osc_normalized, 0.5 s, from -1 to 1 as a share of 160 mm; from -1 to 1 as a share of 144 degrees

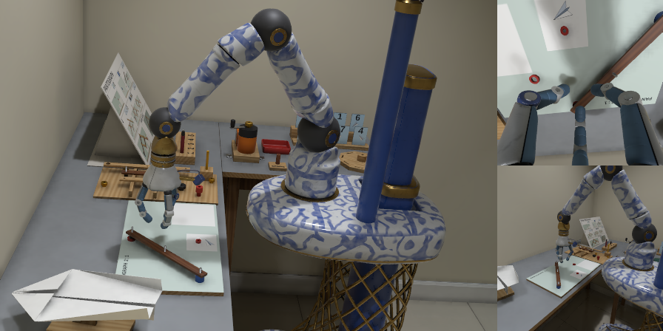R 458 145 87, 0 2 -100, 58 82 1, 38, tips 0 -27 147, 23 14 147, -23 14 146. Base. Camera 420 1538 862, -11 -91 -40, -99 7 10

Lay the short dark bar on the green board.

[0.116, -0.718, 0.004, -0.004, 0.000, 0.079, 0.46, 0.000, 0.000, 0.000, 0.000, 0.000, 0.000, 0.000, 0.000, 0.000, 0.000, 0.000, 0.000]
